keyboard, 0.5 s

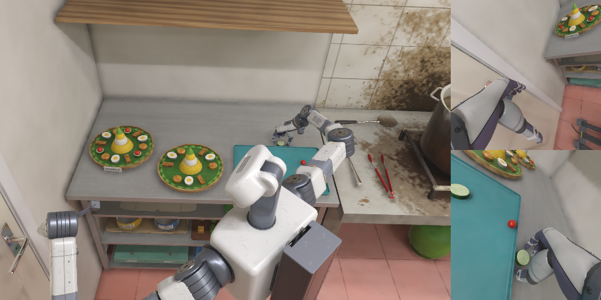R 329 1251 1406, 0 100 0, -94 0 33, 33, tips 15 14 124, 15 79 125, 6 43 74, -10 40 66, -21 39 59. L -452 1023 669, 0 100 0, 72 0 -70, 96, tips 15 12 123, 21 -106 124, 4 -106 125, -13 -107 122, -28 -104 102. Base. Camera 1268, 3 68 73, 100 -4 0

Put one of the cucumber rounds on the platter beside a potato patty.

R> x10 thumb 0 8 0 index 0 -9 0
